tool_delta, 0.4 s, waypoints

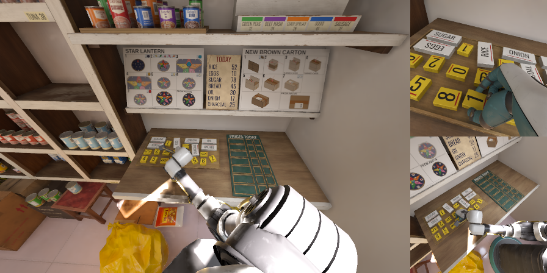R -191 637 540, -46 88 8, 13 -2 99, 17, tips 15 25 124, 15 69 125, 6 44 71, -10 41 63, -21 39 57. Base. Head -45 40. Camera 660, 0 65 76, 100 0 0

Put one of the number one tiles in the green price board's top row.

R506503474500500501485t501511498i501489498m500500496r500500496l500500497 B500500500
